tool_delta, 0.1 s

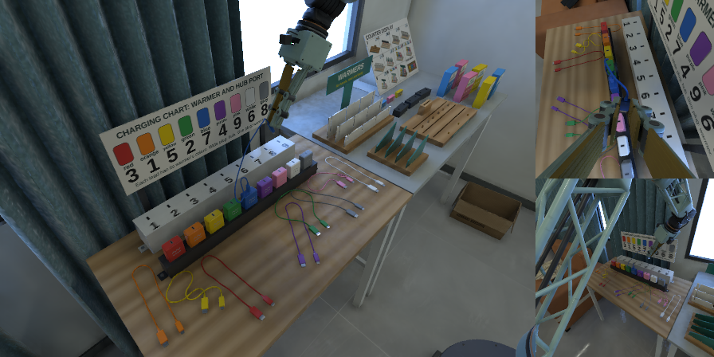R 12 468 790, -40 85 -35, -45 16 88, 16. Camera 744, -1 66 75, 100 2 0

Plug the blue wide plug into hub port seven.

R497537513500516486484
